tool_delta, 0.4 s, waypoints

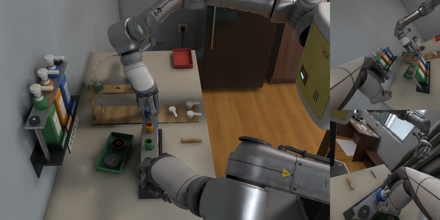R -61 669 770, 1 100 -1, 45 -2 -89, 37, tips 14 24 134, 26 77 135, 7 78 135, -11 44 71. L -20 575 414, -30 91 29, 65 42 -63, 30, tips 15 -28 134, 26 -73 135, 7 -74 135, -11 -43 71. Base. Camera 1638, -1 66 75, 100 2 0

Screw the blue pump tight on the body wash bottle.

R500501500501502416501t500501500i500499500m500500500r500500499 L500500500500500500501t500501500m500500500r500500500 B500500500
